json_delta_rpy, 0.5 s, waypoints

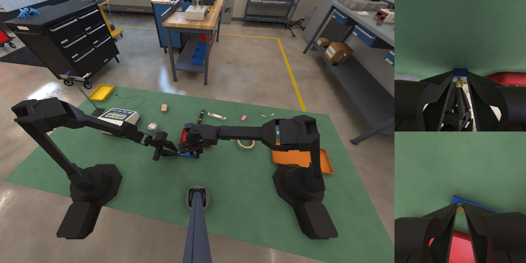R 207 9 881, 0 -1 -100, -28 96 -1, 11. L 224 113 867, -13 -82 -56, 99 -16 1, 19. Head 0 55. Camera -88 0 1508, 57 0 -82, 0 -100 0

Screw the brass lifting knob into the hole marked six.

{"right": {"position": {"x": 0.0, "y": 0.2, "z": 0.3}, "rotation": {"roll": 0.1, "pitch": -0.3, "yaw": -64.4}, "grip": 0.02}, "left": {"position": {"x": 0.5, "y": 0.8, "z": 0.1}, "grip": 0.22}, "head": {"pan": -0.3, "tilt": -0.1}}
